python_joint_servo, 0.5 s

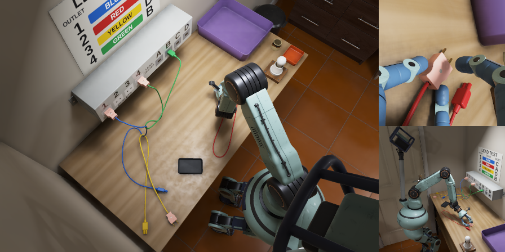R joints 42 46 121 40 -49 62, 279 -487 806, 11 -84 -53, -83 -38 42, 37, tips 0 -27 147, 22 13 146, -23 13 146. Torso joints 242. Base. Camera 267 280 1978, 9 -38 -92, -94 -33 4
arm.servo_j([0.738, 0.807, 2.113, 0.696, -0.864, 1.082])
arm.gripper.move(0.037)
arm.move_thumb(0.000, -0.027, 0.147)
arm.move_index(0.022, 0.013, 0.146)
arm.move_middle(-0.023, 0.013, 0.146)
torso.move(0.242)
base.move(0.000, 0.000, 0.000)

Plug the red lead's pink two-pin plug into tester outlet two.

arm.servo_j([0.740, 0.811, 2.109, 0.694, -0.863, 1.083])
arm.gripper.move(0.014)
arm.move_thumb(0.000, -0.014, 0.147)
arm.move_index(0.012, 0.007, 0.146)
arm.move_middle(-0.012, 0.007, 0.147)
